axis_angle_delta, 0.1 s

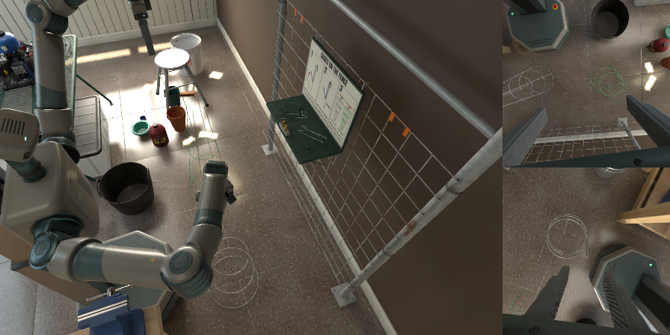R 546 -188 950, -13 -4 -99, -97 -22 13, 55. L 506 405 1357, 0 0 -100, 0 100 0, 128. Base. Camera 469 -735 1959, 24 56 -80, 93 -38 1

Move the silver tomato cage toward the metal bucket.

right position: -0.4 -0.6 -4.9; rotation: 0.09 0.05 0.99 4.4
left position: 0.0 0.0 0.0; rotation: 0.61 -0.62 -0.50 0.1
